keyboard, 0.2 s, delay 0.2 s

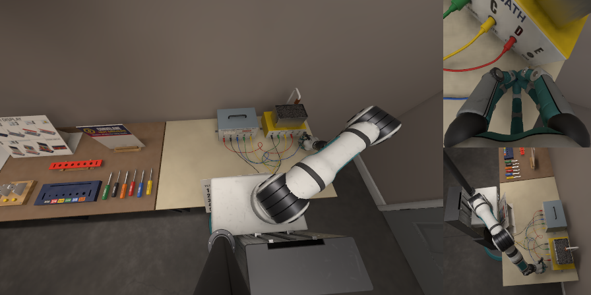R 579 935 530, -11 76 64, 98 20 -8, 6, tips 0 -11 146, 11 -3 145, 4 8 146, -9 11 147, -11 -4 146. Base. Camera 1792, 0 89 45, 100 0 0

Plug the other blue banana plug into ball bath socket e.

> d3 f6 s20 e1 x6
